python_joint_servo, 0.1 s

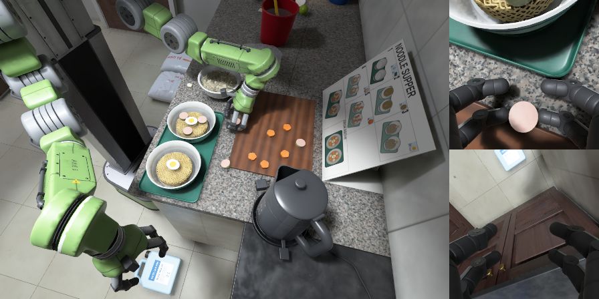R joints 28 -1 77 38 134 132 31, 534 -424 915, 16 -5 -99, 28 96 0, 59, tips 18 -38 147, 18 37 147, -18 37 147, -18 -37 147. L joints -3 3 63 31 75 -143 4, 503 97 811, -26 -29 -92, -52 85 -13, 31, tips 18 24 130, 18 -23 131, -18 -24 131, -18 23 131. Torso joints 658. Base. Camera 714 -385 1488, -23 46 -86, 89 45 1
right.servo_j([0.481, -0.014, 1.344, 0.665, 2.336, 2.301, 0.539])
right.gripper.move(0.059)
right.move_thumb(0.018, -0.038, 0.147)
right.move_index(0.018, 0.037, 0.147)
right.move_middle(-0.018, 0.037, 0.147)
right.move_ring(-0.018, -0.037, 0.147)
left.servo_j([-0.053, 0.058, 1.100, 0.535, 1.314, -2.493, 0.066])
left.gripper.move(0.031)
left.move_thumb(0.018, 0.024, 0.130)
left.move_index(0.018, -0.023, 0.131)
left.move_middle(-0.018, -0.024, 0.131)
left.move_ring(-0.018, 0.023, 0.131)
torso.move(0.658)
base.move(0.000, 0.000, 0.000)

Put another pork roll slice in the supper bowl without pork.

right.servo_j([0.481, -0.012, 1.342, 0.664, 2.336, 2.301, 0.540])
right.gripper.move(0.060)
right.move_index(0.018, 0.038, 0.147)
right.move_middle(-0.018, 0.038, 0.147)
right.move_ring(-0.018, -0.038, 0.147)
left.servo_j([-0.053, 0.063, 1.091, 0.536, 1.308, -2.488, 0.062])
left.gripper.move(0.025)
left.move_thumb(0.018, 0.021, 0.130)
left.move_index(0.018, -0.020, 0.131)
left.move_middle(-0.018, -0.023, 0.131)
